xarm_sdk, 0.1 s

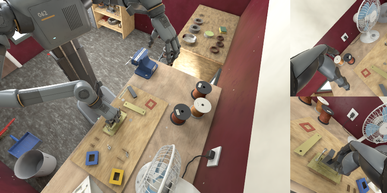R 548 -104 96, 0 0 -100, 97 25 0, 20, tips 16 29 123, 25 65 125, 6 65 125, -13 42 56. L 587 180 396, 0 0 -100, -100 0 0, 96, tips 17 13 122, 29 -106 123, 6 -107 125, -18 -107 121. Camera 840 -206 790, -32 40 -86, 72 69 5
right.set_servo_cartesian([547.6, -103.7, 95.6, 179.7, 0.1, 104.5])
right.set_gripper_position(173)
right.move_thumb(16.3, 28.8, 123.3)
right.move_index(25.1, 64.6, 124.9)
right.move_middle(5.6, 65.0, 124.7)
right.move_ring(-13.5, 42.0, 56.4)
left.set_servo_cartesian([587.2, 180.3, 395.6, 179.9, 0.0, -90.0])
left.set_gripper_position(850)
left.move_thumb(16.8, 12.6, 122.0)
left.move_index(29.1, -106.0, 123.5)
left.move_middle(5.6, -106.9, 124.6)
left.move_ring(-18.0, -107.0, 121.0)

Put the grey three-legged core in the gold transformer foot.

right.set_servo_cartesian([546.9, -103.5, 97.6, 179.7, 0.1, 104.5])
right.set_gripper_position(43)
right.move_thumb(21.5, 65.7, 106.5)
right.move_index(23.1, 44.5, 116.9)
right.move_middle(5.6, 46.7, 116.4)
right.move_ring(-13.3, 42.0, 56.3)
left.set_servo_cartesian([586.0, 180.5, 396.1, 180.0, 0.0, -90.0])
